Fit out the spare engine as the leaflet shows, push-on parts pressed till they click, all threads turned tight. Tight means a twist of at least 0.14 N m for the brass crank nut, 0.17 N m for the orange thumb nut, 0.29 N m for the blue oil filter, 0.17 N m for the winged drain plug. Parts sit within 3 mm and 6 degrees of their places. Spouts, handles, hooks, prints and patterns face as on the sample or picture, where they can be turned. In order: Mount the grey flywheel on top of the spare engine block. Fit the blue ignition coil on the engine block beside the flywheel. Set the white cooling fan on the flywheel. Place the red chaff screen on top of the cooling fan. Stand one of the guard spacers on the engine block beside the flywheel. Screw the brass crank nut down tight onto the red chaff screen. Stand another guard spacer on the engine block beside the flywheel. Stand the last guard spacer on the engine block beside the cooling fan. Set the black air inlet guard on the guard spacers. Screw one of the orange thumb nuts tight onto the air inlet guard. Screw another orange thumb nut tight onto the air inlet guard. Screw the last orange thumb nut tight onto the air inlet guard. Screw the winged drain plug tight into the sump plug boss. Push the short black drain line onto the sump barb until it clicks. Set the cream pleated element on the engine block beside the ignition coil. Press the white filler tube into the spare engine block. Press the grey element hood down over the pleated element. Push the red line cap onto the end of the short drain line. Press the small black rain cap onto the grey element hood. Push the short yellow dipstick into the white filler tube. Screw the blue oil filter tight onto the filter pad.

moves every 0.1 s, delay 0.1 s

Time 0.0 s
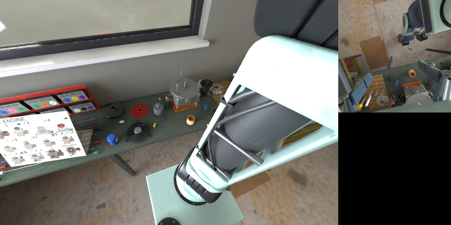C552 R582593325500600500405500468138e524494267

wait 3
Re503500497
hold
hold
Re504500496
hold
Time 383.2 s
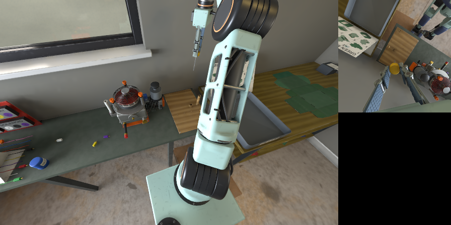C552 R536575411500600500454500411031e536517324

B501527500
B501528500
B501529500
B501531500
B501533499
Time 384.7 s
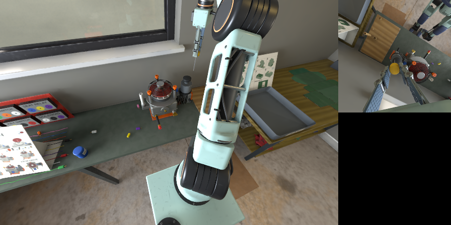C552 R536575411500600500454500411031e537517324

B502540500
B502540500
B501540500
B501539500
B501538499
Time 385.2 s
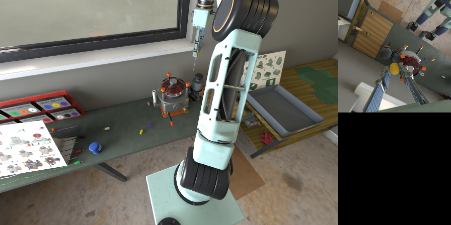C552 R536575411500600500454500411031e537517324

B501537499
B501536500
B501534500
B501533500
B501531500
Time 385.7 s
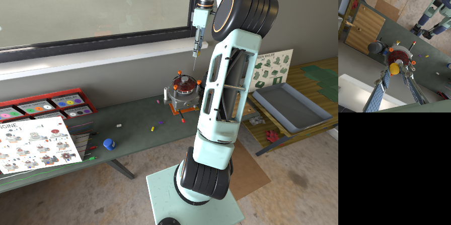C552 R536575411500600500454500411031e537517324

B501530500
B501529500
B501528500
B501525500
B501523500
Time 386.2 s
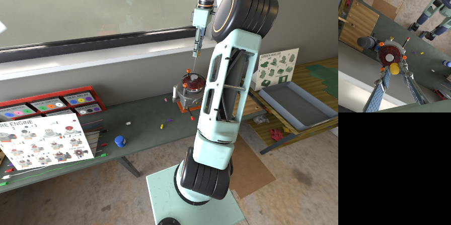C552 R536575411500600500454500411031e537517324

B501520500
B501518500
B501516500
B500514500
B500512500
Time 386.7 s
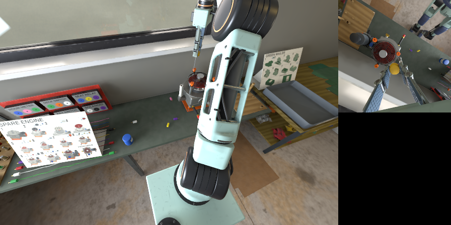C552 R536575411500600500454500411031e537517324

B500510500
B500507500
B500504500
hold
hold
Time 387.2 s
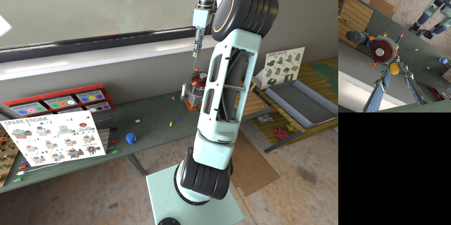C552 R536575411500600500454500411031e537517324

R495500501
R489500501
R479501503
R474505504
R480521503
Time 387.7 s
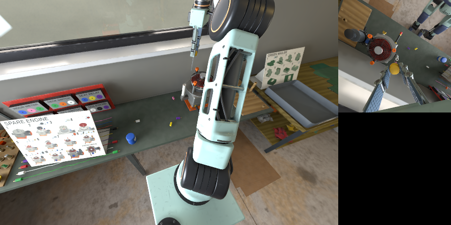C552 R531575412500600500454500411031e535517325

R490537501
R497542500
R500539499
R500533499
R501525500
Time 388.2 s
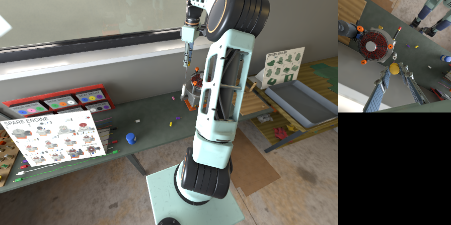C552 R525592412500600500454500411031e534517325

R501517500
R500510500
R500504500
hold
hold
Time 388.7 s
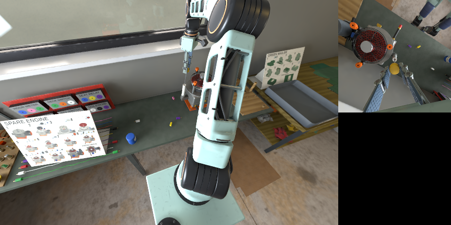C552 R525601412500600500454500411031e534518326

hold
hold
hold
R499499500
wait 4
R500502500
R500505500
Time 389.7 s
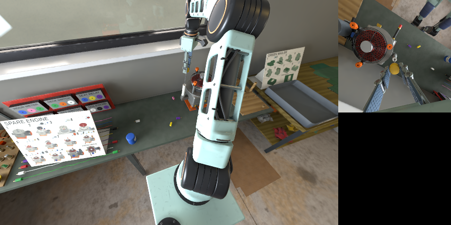C552 R525601412500600500454500411031e534518326

R500506500
R500506500
R500505500
R500505500
R500506500
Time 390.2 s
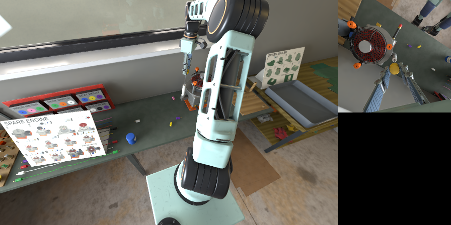C552 R525604412500600500454500411031e535518326

R500505500
hold
hold
hold
R500506500
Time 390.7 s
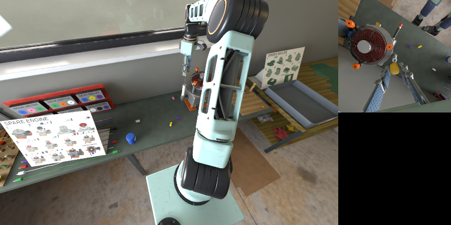C552 R525605412500600500454500411031e535519327

R500514500
R500527500
R500536501
R500537500
R500532500
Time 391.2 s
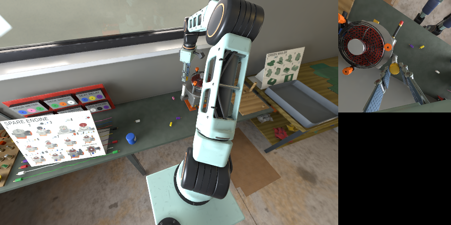C552 R525618412500600499454499411031e535521329

R501523500
R501513500
R500506500
hold
hold
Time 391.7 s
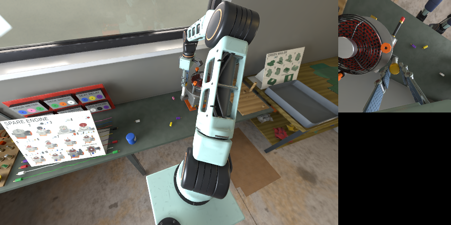C552 R525627412500600500454500411031e536524332

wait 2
R500503500
R500505500
R500507500
R500510500
R500512500
R500514500
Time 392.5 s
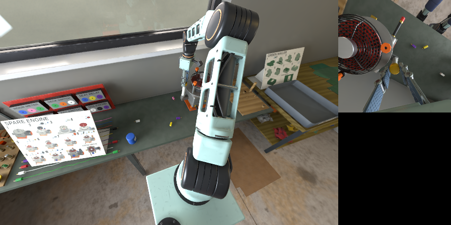C552 R525627413500600500454500411031e536524333

R501516500
R501518500
R501521500
R501523500
R501526500
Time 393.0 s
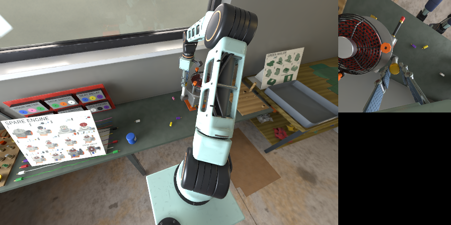C552 R525628414500600500454500411031e536525334

R500503503
hold
hold
hold
hold
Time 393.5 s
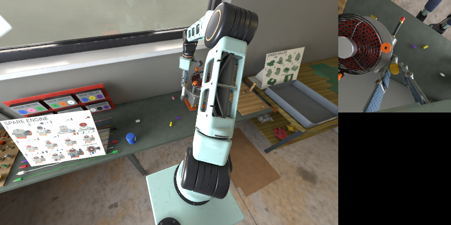C552 R525627413500600500454500411031e536525333

hold
R500501503
R500500503
hold
hold
R500500501
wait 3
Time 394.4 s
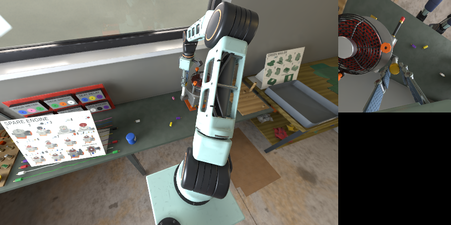C552 R525627413500600500454500411031e536524332

R500500500
hold
hold
hold
R500500500500500500515
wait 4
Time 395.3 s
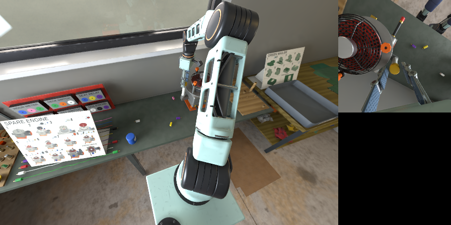C552 R525627412500600500454500411046e536524332

hold
R500494501
R501485502500500500531
R501471502
R498463498500499500500
R485473486500498500500
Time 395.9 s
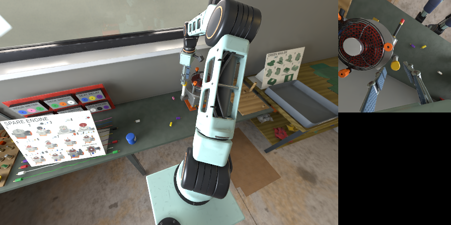C552 R525619413500600500454500411065e535522330

R471491474500497500500
R463507467499496500500
R460515465499496500500
R461519465500497500500
R460519464500497500500
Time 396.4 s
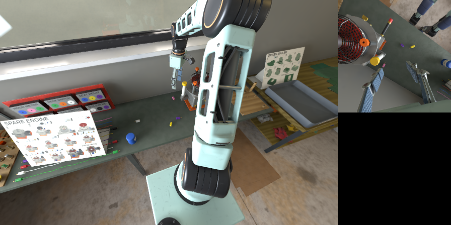C552 R508618398500600500460500409077e530513321

R461518464499496500500
R460518465499496501500
R460519465499497501500
R460519464500497500500
R460519464500496500500
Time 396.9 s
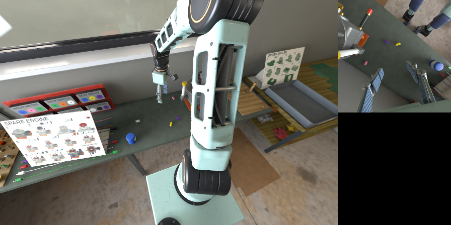C552 R487628379500600500465500406077e521508315

R460518465500496501500
R462518466499497501500
R461518465499497500500
R460519464500497500500
R460519464500496500500
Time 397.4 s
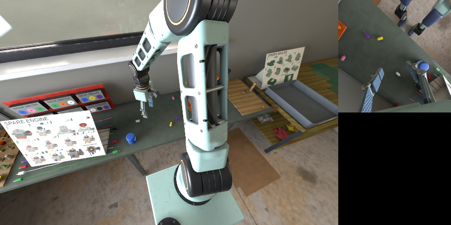C552 R465639359500600500471500404077e511508313

R462518465
R461519465499497501500
R461518466500496501500
R463518467500496501500
R472520475e477512505
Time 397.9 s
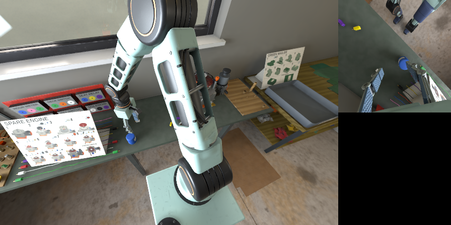C552 R444649340500600500478500402077e497512313

R482522484500499500500
R492518493
R497513497
R500506500
R501502500
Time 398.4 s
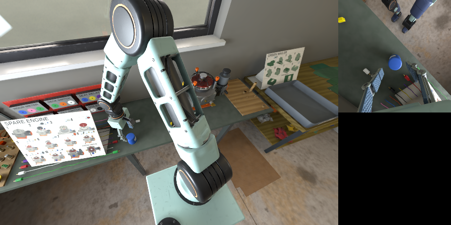C552 R437658334500600500479500402077e487517316

hold
hold
R500504500
R500510499499499501500
R500516499
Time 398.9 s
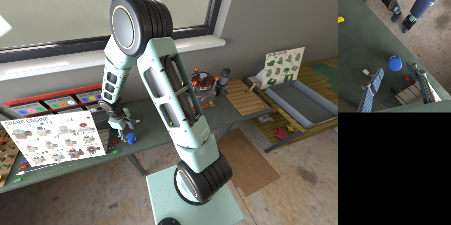C552 R438660334500600500479500402077e486518316

R500521499
R500522499
R500521500
R500515501
R500510500
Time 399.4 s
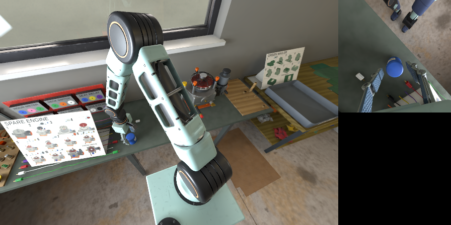C552 R438670333499600499480499402077e481524320

hold
hold
R501500500
hold
hold
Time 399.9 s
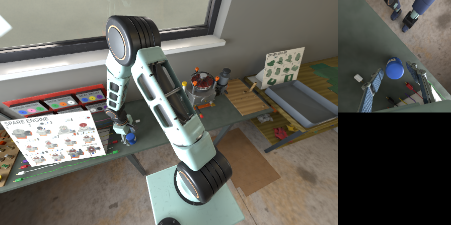C552 R438672333499600499480499402077e480526321

hold
R500500500500500500460
R500500500500500500460
R500500500500500500460
R500500500500500500460
R500500500500500500460
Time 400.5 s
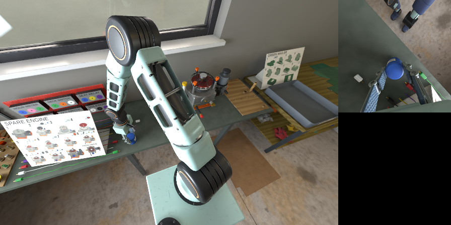C552 R438672333499600499480499402052e480526321

R500500500500500500490
R500500500500500500490
R500500500500500500490
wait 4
R500493501
R503486502501499500500
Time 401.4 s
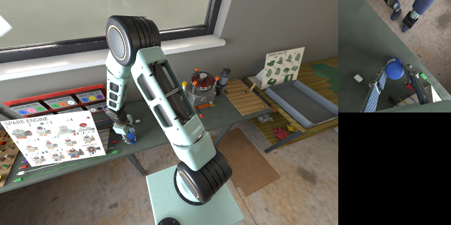C552 R438672333499600499480499402051e480526321

R515479505501498499500
R528474510502497499500
R540476515502496499500
R547480517503495498500
R551482518503494498500
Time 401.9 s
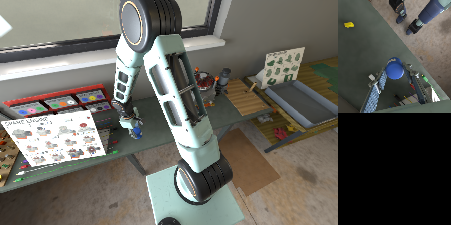C552 R452660338500600502485502401051e491517317

R551482517503495499500
R551482518503495499500
R550483517504495498500
R551484517504495498500
R551485517504496499500
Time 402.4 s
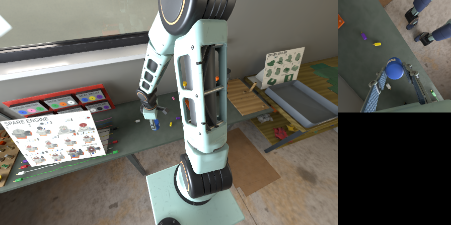C552 R479651348501600509496509401051e509507310

R553485518505496500500
R553485518506495500500
R552486516506495499500
R553487517507495500500
R553488517508495500500
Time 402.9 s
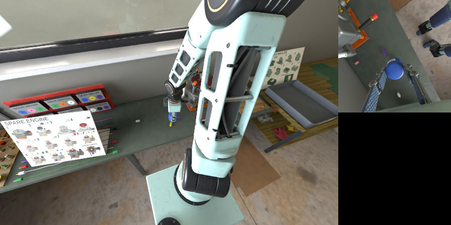C552 R508643357500598519505519402051e524501301

R553489517509494500500
R548491515509495500500
R546492514510495501500
R545494513510495501500
R545496513512495501500
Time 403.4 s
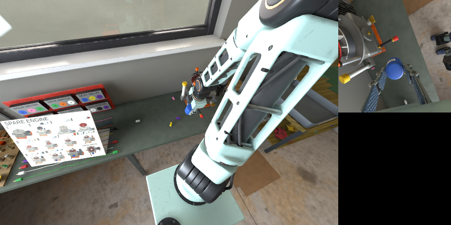C552 R534639366495593536514536408051e540500293

R544498513513495502500
R543499512515495502500
R543501511517495503500
R538504510519495503500
R533506508519495503500
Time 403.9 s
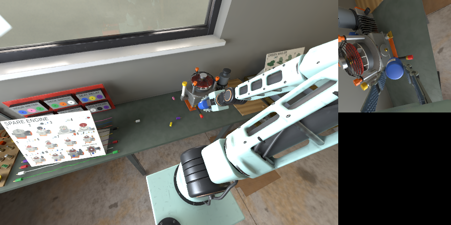C552 R557638373486579559521561423051e570510281

R526508506518496502500
R523510504519497503500e553562459
R517512503519497503500e548573454
R514513502519497503500e539581452
R510514501519497503500e527583456
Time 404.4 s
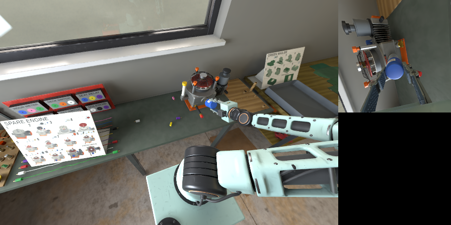C552 R570643376477553582522585452051e600541260

R507515500519498504500e516576467
R504516499519498504500
R500517498518498503500
R498517498517498503500
R497517498517499503500
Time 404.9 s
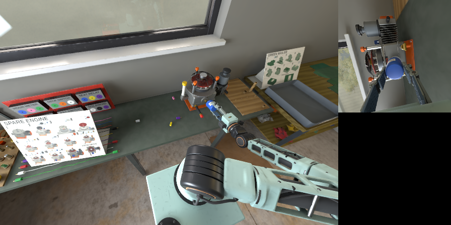C552 R573651376471519594517598486051e609578245

R495513504514499503500
R493509511510500502500
R494505514505500501500
R496502511
R498500506
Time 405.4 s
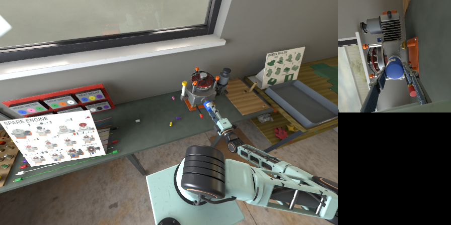C552 R570656380470499595513599505051e609598249

hold
hold
hold
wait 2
R500500501501500500500
R499500504
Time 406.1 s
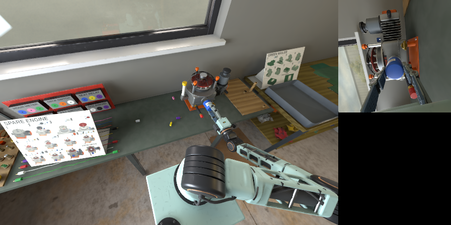C552 R570656381470499595513599505051e610599251

R498500505
R499500506e499505502
R499499505e499504502
R499499505e500502503
R499500506e500503504
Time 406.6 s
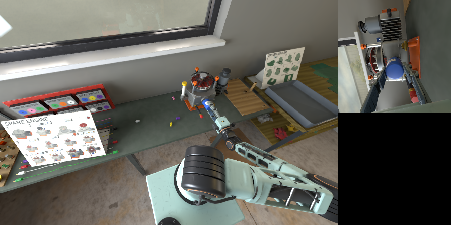C552 R569657384470499595513599505051e609601252

R499500506e500503504
R498500505e500503504
R500500500e500500500
Re500500500
hold
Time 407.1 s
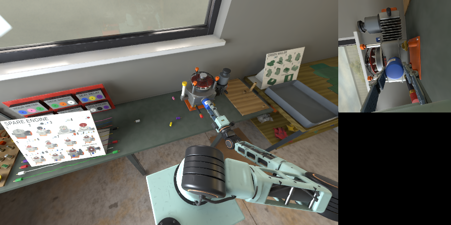C552 R569657385470499595513599505051e609602253

hold
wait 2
R500500501494500521500
R500500501488500542500e503491512
R499500501486500549500
R499500501485500550500e502493513
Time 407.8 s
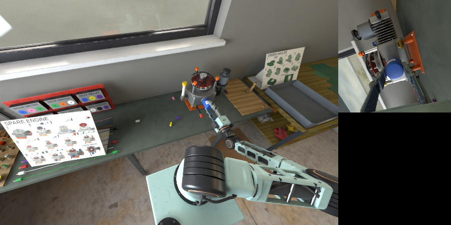C552 R569657385470499595474596493051e611598257

R499500501486500550500
R499499501486501550500e501496510
R499499501486501551500
R499499501486501551500e501497505
R499499501486501550500
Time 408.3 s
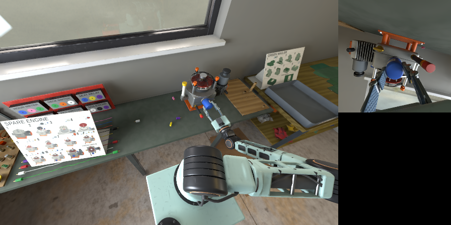C552 R569657385470499596409531472051e612593263

R499499501485502551500e500499505
R499499501485502550500
R499499501485502550500e500499503
R499499501485502550500
R499499501485502550500e500499503
